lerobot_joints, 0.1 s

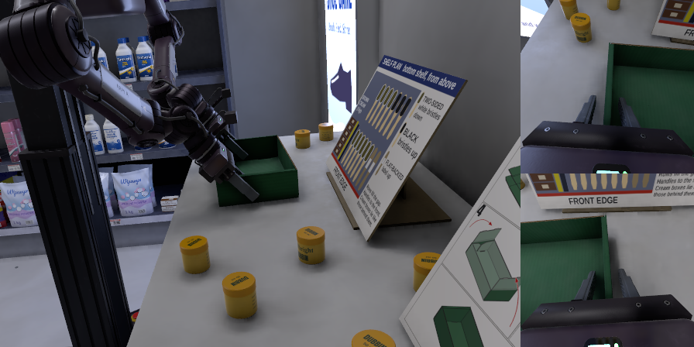R joints 6 47 -83 105 42 -45 48, 339 -148 29, 63 4 -77, 7 -100 1, 41. L joints 10 42 -93 103 57 -51 47, 320 140 29, 64 5 -77, 6 -100 -1, 41. Torso joints 868. Base. Camera 353 -1036 389, 1 94 -34, 100 -4 -8
{"right_j1.pos": 6.1, "right_j2.pos": 46.7, "right_j3.pos": -83.1, "right_j4.pos": 104.9, "right_j5.pos": 41.6, "right_j6.pos": -44.9, "right_j7.pos": 47.7, "right_grip.pos": 37, "left_j1.pos": 10.3, "left_j2.pos": 41.6, "left_j3.pos": -93.4, "left_j4.pos": 103.1, "left_j5.pos": 56.7, "left_j6.pos": -51.3, "left_j7.pos": 47.0, "left_grip.pos": 37, "t1.pos": 868.3, "forward.pos": 0.0, "left.pos": 0.0, "turn_left.pos": 0.0}

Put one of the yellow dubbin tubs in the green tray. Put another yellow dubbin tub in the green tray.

{"right_j1.pos": 6.2, "right_j2.pos": 47.7, "right_j3.pos": -83.0, "right_j4.pos": 107.6, "right_j5.pos": 42.5, "right_j6.pos": -46.3, "right_j7.pos": 46.3, "right_grip.pos": 37, "left_j1.pos": 10.5, "left_j2.pos": 42.2, "left_j3.pos": -93.5, "left_j4.pos": 104.8, "left_j5.pos": 58.0, "left_j6.pos": -52.0, "left_j7.pos": 45.4, "left_grip.pos": 37, "t1.pos": 868.4, "forward.pos": -0.1, "left.pos": 0.0, "turn_left.pos": 0.0}
